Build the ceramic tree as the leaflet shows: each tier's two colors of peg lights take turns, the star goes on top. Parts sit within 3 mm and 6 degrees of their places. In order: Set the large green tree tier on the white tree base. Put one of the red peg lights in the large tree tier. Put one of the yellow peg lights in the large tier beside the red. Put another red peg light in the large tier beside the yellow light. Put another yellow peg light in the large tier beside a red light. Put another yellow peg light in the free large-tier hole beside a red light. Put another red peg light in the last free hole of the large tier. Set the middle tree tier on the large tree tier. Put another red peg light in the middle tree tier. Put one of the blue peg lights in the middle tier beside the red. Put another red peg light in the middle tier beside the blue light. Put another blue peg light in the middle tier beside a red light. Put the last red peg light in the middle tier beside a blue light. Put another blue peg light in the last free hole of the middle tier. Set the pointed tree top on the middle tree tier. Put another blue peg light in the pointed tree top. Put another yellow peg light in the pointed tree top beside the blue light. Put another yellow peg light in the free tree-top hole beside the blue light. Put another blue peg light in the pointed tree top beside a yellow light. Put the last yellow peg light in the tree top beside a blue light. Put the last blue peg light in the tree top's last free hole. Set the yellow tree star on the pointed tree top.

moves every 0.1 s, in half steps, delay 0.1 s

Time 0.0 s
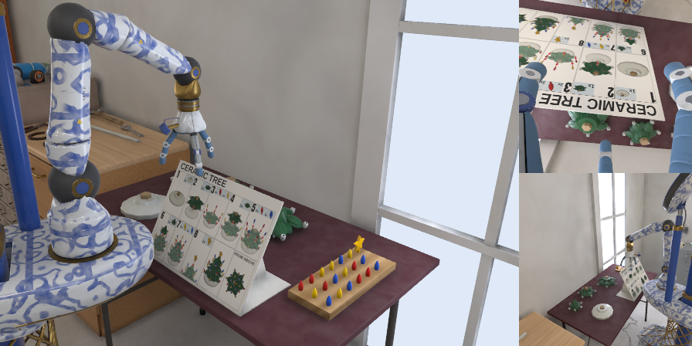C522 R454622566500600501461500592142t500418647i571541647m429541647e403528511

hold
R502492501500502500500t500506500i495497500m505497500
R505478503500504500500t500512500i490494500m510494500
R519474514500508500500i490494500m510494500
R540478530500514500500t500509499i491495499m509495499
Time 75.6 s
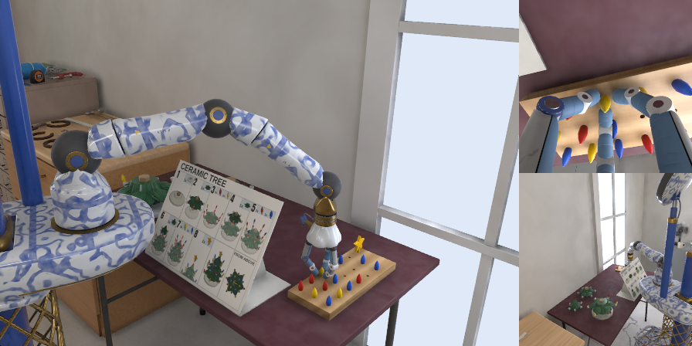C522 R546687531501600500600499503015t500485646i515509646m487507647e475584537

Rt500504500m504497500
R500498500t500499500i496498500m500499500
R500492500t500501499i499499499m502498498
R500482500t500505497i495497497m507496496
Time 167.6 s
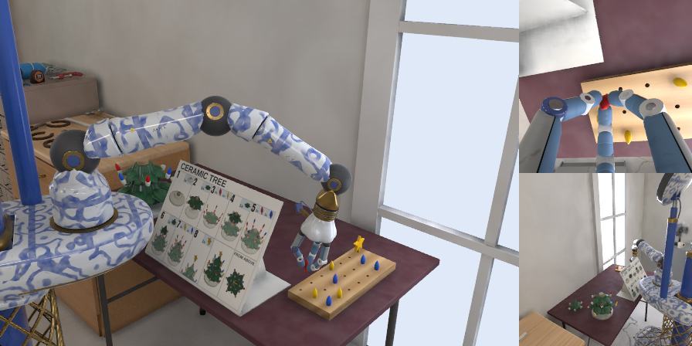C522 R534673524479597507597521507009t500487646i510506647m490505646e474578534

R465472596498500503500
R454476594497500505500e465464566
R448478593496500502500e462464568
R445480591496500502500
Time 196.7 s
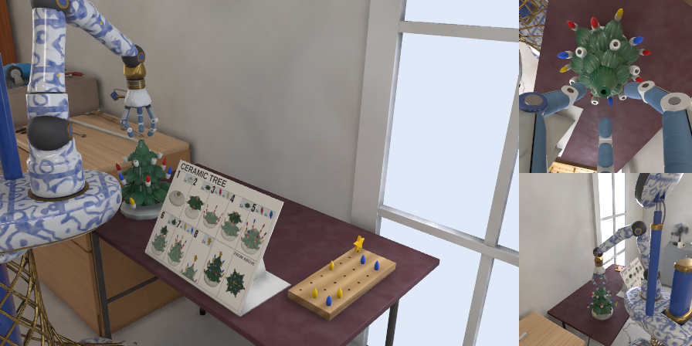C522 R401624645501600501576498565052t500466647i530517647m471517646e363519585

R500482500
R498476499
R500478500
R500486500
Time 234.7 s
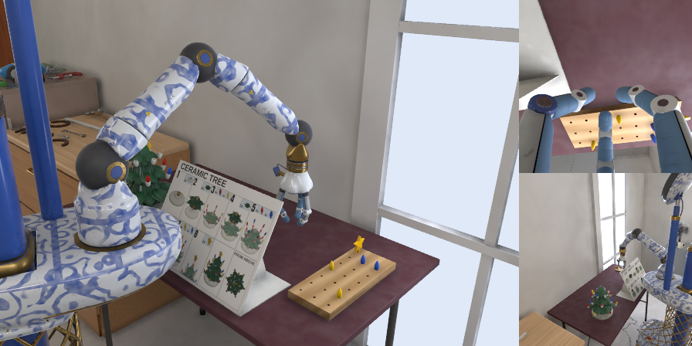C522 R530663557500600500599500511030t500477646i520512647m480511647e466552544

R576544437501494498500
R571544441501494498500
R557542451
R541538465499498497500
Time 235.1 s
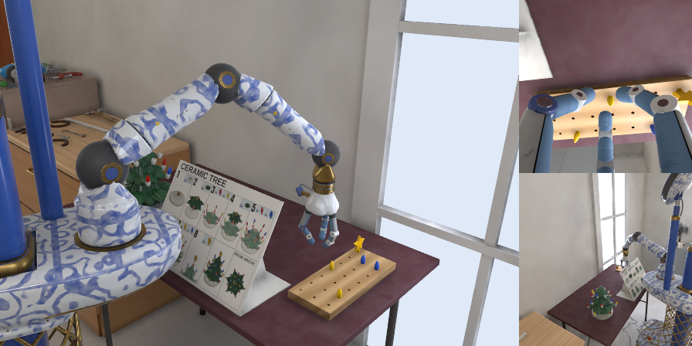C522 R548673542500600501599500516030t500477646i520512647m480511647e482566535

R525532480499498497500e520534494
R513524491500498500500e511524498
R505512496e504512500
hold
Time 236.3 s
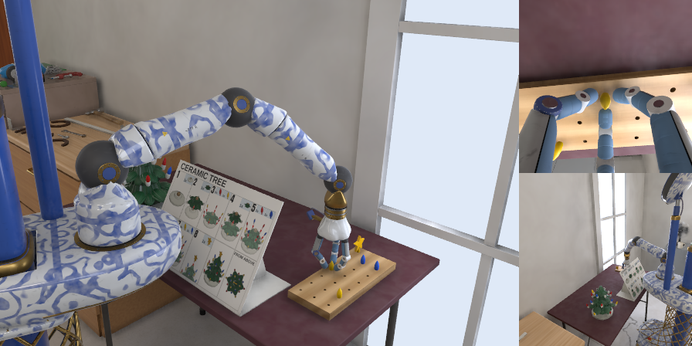C522 R553687538501600501598499518020t500482647i516509647m485509647e487576534

Rt500505500i495498500m505497500
Rt500506500i495497500m505497500
Rt500501499i499499499m502499499
Rt500504497i494496496m506497496
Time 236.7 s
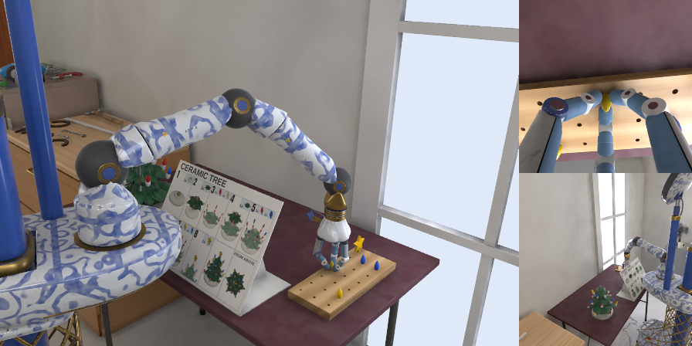C522 R553687538501600501598499518011t500487647i512507647m489506648e487576534

R500492500t500507495i490494493m510494493
R500482500t500509495i488493493m512493492
R500464500i489494494m511494494
R500454500
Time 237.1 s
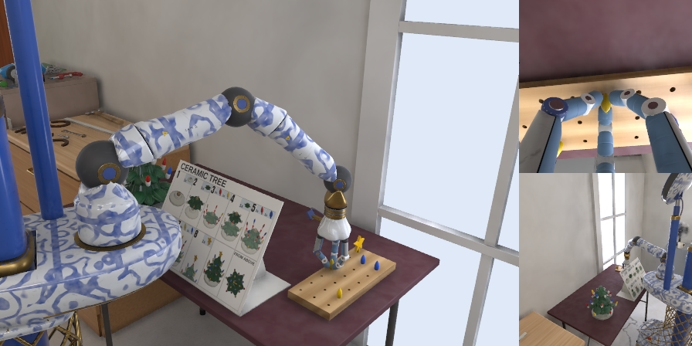C522 R553684539501600501598499518008t500488646i511507646m490505646e486574534

R500468500
R500488500
hold
hold
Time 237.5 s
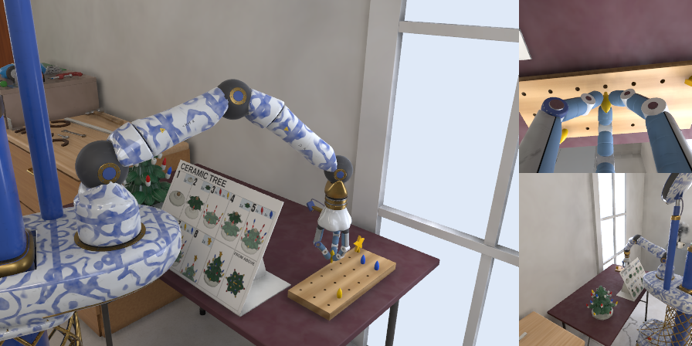C522 R553679539501600501598499518008t500488646i511507646m490505646e485571534

R500486504
R497468512
R486452522
R473442531499500497500
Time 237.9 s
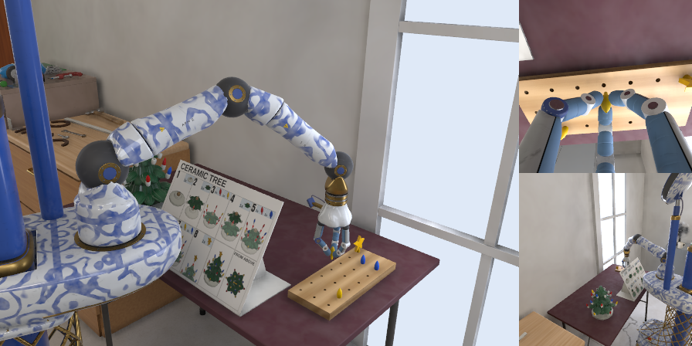C522 R552674540501600501598499518008t500488646i511507646m490505646e483567535

R455436540
R440434549501500498500
R432438554502500497500
R427442555e427440525
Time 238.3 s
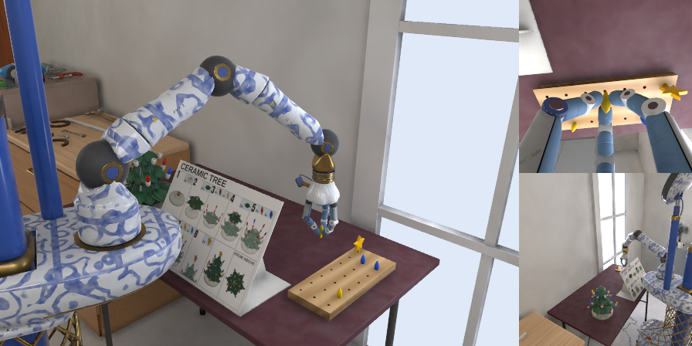C522 R542661550504600502598496518008t500488646i511507646m490505646e470552539

R422446555501500498500
R420450555502500497500
R419454553500500496500
R418456554499500497500
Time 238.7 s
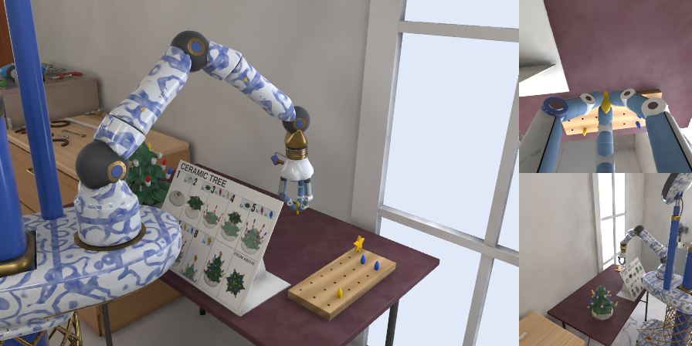C522 R527650560507600503598493517008t500488646i511507646m490505646e458542542

R417460556501500498500
R415460555502500497500
R415462552500500496500
R413464554502500497500
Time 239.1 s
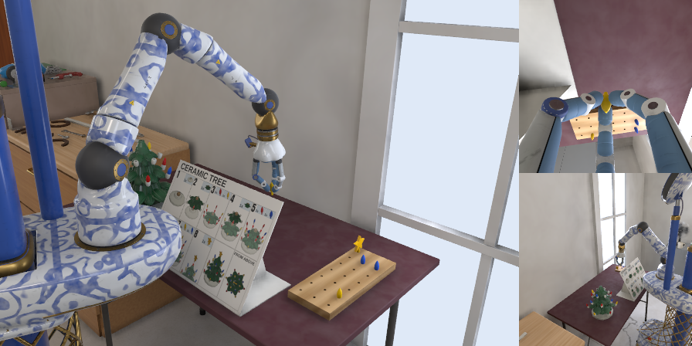C522 R509641572510599504598490517008t500488646i511507646m490505646e441533542

R415466555502500497500
R413468554500500496500
R412470553502500494500
R412470553503500495500e440488486
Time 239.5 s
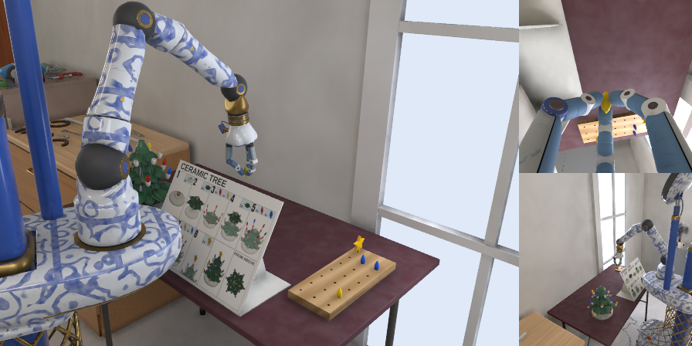C522 R489634584514599505597486517008t500488646i511507646m490505646e427528539

R410472552502500497500e445492489
R409472553502500497500e450494489
R411474555503498495500e453494492
R410476552502498494500e456498495
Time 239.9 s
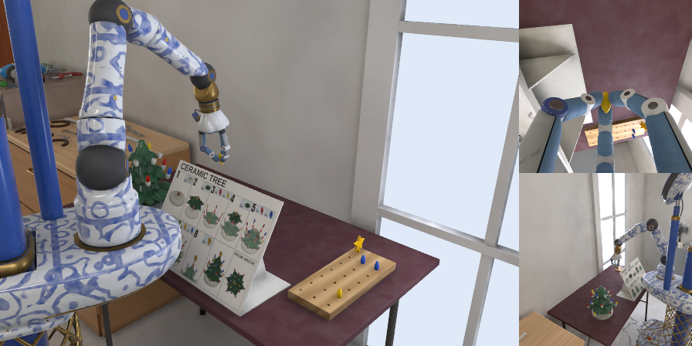C522 R467627597518598508597481517008t500488646i511507646m490505646e412525535

R407480552502500494500
R409482553
R407482552502500497500
R407484552503500495500
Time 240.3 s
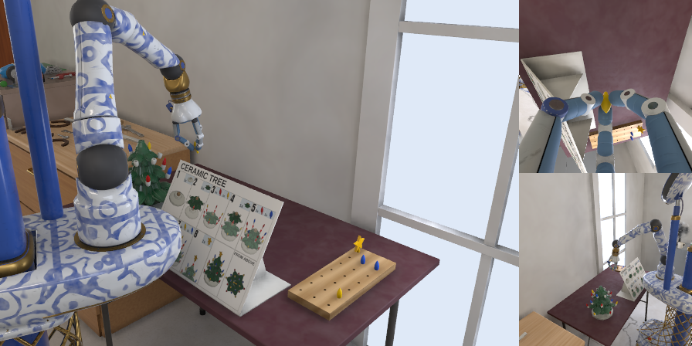C522 R449623607522597509596477517008t500488646i511507646m490505646e405526535

R406488551503500495500
R406490551502500497500
R406492551502500497500t500508497m512495494
R405496549503500495500
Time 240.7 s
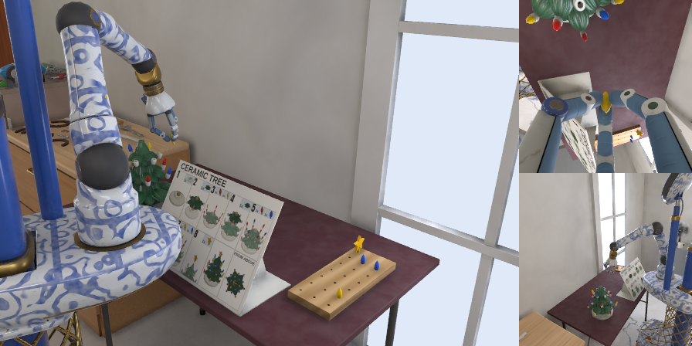C522 R426619619526596510595473516008t500488646i511507646m490505646e393531539

R403500547
R405504549502498497500
R406512547502498497500
R404522543502500497500
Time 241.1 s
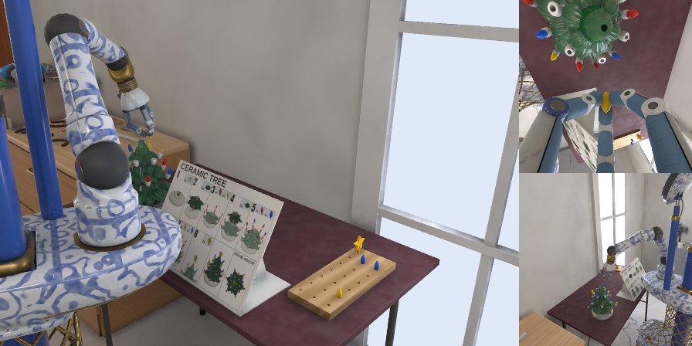C522 R408619628528595511594470516008t500488646i511507646m490506647e386536544

R410536537502500497500e450556530
R421546530
R442552517503500499500
R463552505503500499500
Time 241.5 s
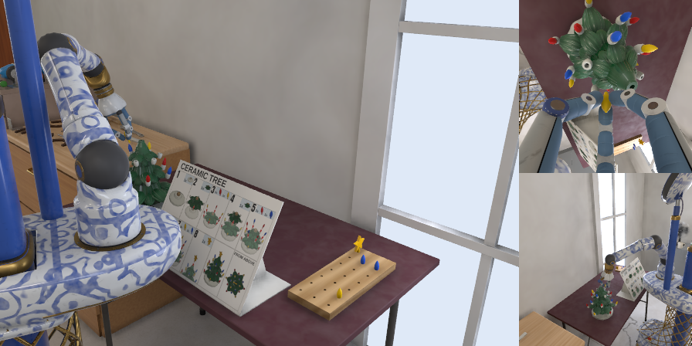C522 R388627636531594512593467516008t500488646i511507646m490506647e376548551

R481540500
R492526497
R498514496
hold
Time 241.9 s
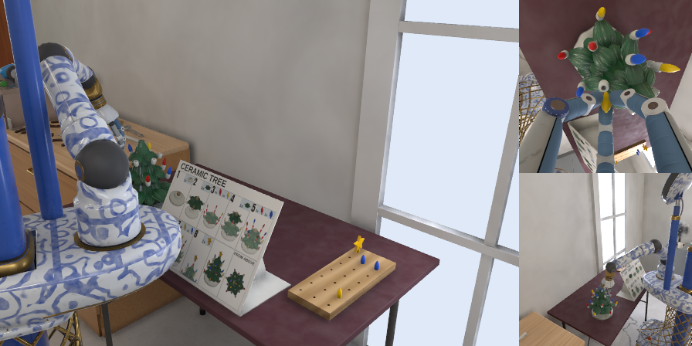C522 R382636637531594513593467515008t500488646i511507646m490506647e372553552

hold
R502498501
R502500501
R504506500
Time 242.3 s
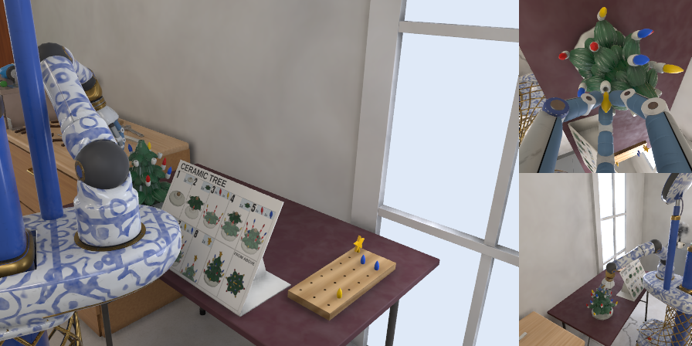C522 R382636637531594513593467516008t500488646i511507646m490506647e372553552

R507512500
R506516502
R506516502
R506516502
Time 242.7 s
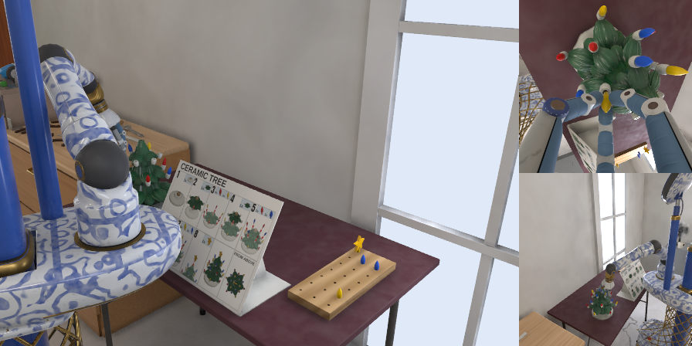C522 R384640637531594513593467515008t500488646i511507646m490506647e372554553

R506514502
R504508500
hold
hold
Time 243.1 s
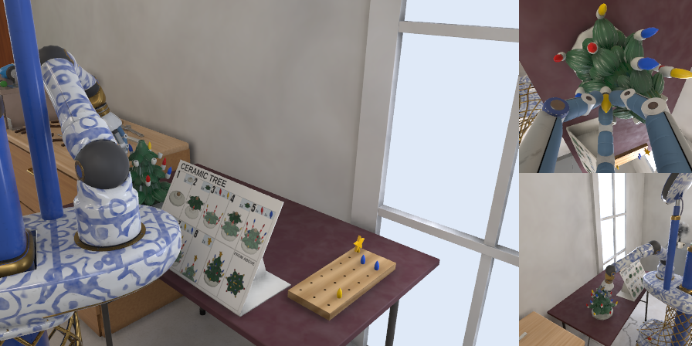C522 R384642638531594513593467515008t500488646i511507646m490506647e373555554

R500500500
Rt500506497i492495496m509495495
R500498500t500502499i497498499m503498499
Rt500499500i501500500m499500500
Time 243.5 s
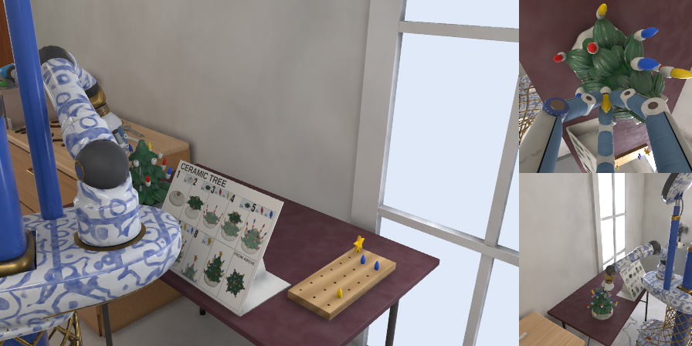C522 R384642638531594513593467516009t500488646i512507646m490506647e372555554

R500496500t500499500i501501500m499501500
R498496499t500498500i502501500m498501500
R498496499t500498500m498501500
R498494499t500494500i505503500m494503500
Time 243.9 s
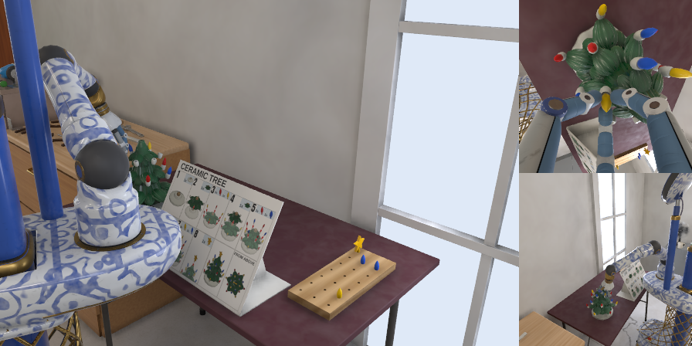C522 R384641637531594513593467516014t500485647i514508647m488507647e372555553

R497488498t500492500i507504500m492505500
R495480497i505503500
R492468497t500496500i503502500
R490462496
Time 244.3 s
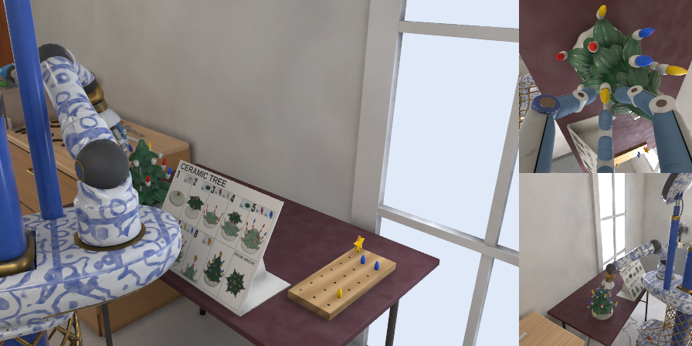C522 R383636637531594513593467516029t500478647i519511647m481511647e373553552

R495476497
hold
hold
hold
R504484500
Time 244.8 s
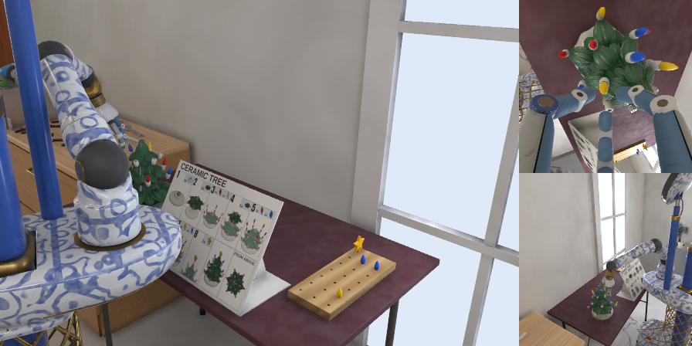C522 R382634637531594513593467516030t500477647i520512647m480512647e373552551

R513466501
R533454497
R553452491
R575458479499500502500
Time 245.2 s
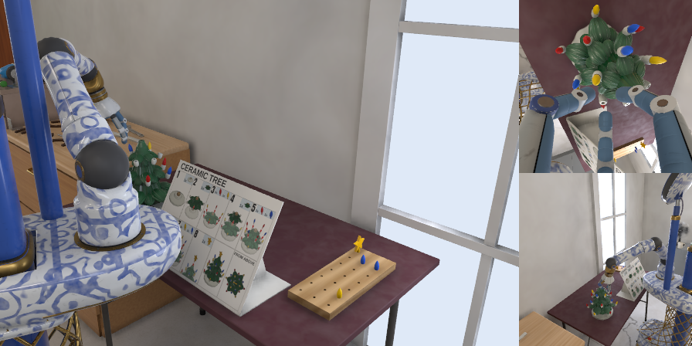C522 R386627637531594513593467516030t500477647i520512647m480512647e375549550

R594470468
R605482462
R604492460497500501500
R602500459
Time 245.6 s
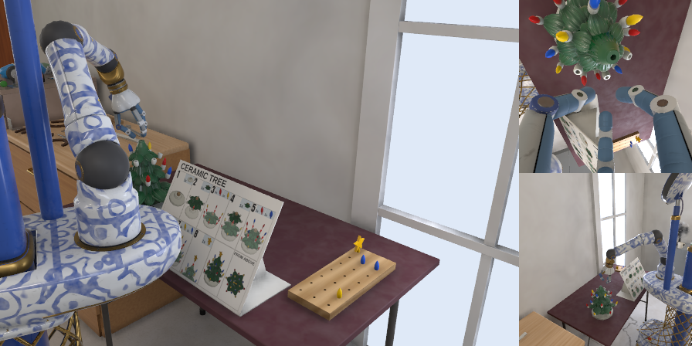C522 R405621631530594513593468516030t500477647i520512647m480512647e384538545

R602506456e533474481
R602510456
R600512455499500502500
R603516454
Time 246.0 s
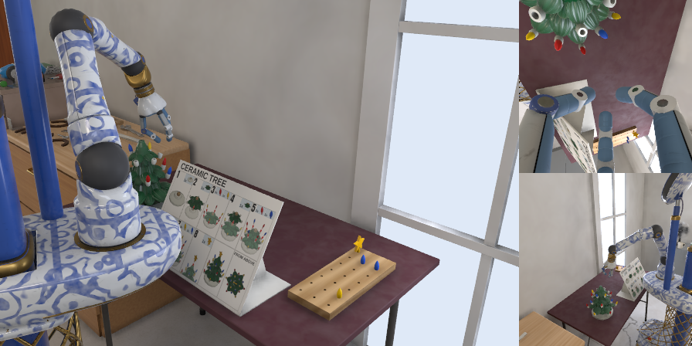C522 R427622622530595512594469516030t500477647i520512647m480512647e392532541

R601518453497502501500
R598520454497502501500
R598520454499500502500
R598522454499500502500
